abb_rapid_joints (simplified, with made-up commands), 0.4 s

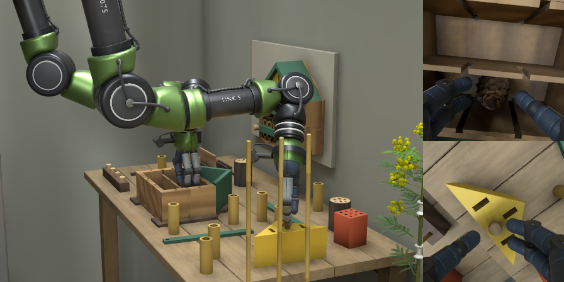R joints 15 4 91 -33 -110 -69, 439 -363 108, 5 5 -100, 68 73 8, 30, tips 0 -24 145, 12 23 147, -12 23 147. L joints -32 8 78 -36 -101 -71, 448 58 64, -3 -2 -100, 18 98 -2, 48, tips 0 33 145, 12 -32 146, -12 -33 147. Torso joints 828. Base. Camera -424 -1413 555, 53 82 -22, 84 -55 -1
T_ROB_R: MoveAbsJ [14.5,3.7,90.6,-33.0,-109.6,-68.7], v10, fine, tool0;
T_ROB_R: g_MoveTo 29.7;
T_ROB_R: Set_thumb [0.0,-23.8,145.1];
T_ROB_R: Set_index [11.5,23.0,146.6];
T_ROB_R: Set_middle [-11.5,23.0,146.6];
T_ROB_L: MoveAbsJ [-32.3,7.7,77.9,-35.6,-100.9,-70.5], v10, fine, tool0;
T_ROB_L: g_MoveTo 48.4;
T_ROB_L: Set_thumb [0.0,33.1,145.0];
T_ROB_L: Set_index [11.5,-32.1,146.4];
T_ROB_L: Set_middle [-11.5,-32.6,146.8];
Set_torso [828.2];
Set_base [0.0,0.0,0.0];

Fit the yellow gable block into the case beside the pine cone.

T_ROB_R: MoveAbsJ [14.7,3.6,87.5,-32.5,-106.7,-66.9], v40, fine, tool0;
T_ROB_R: g_MoveTo 20.6;
T_ROB_R: Set_thumb [0.0,-19.8,145.1];
T_ROB_R: Set_index [11.5,18.0,146.7];
T_ROB_R: Set_middle [-11.5,18.0,146.7];
T_ROB_L: MoveAbsJ [-32.1,1.4,88.9,-34.6,-100.9,-64.3], v150, fine, tool0;
T_ROB_L: g_MoveTo 26.2;
T_ROB_L: Set_thumb [0.0,21.7,145.0];
T_ROB_L: Set_index [11.5,-20.3,146.4];
T_ROB_L: Set_middle [-11.5,-20.3,146.3];
Set_base [-0.1,-0.2,0.0];
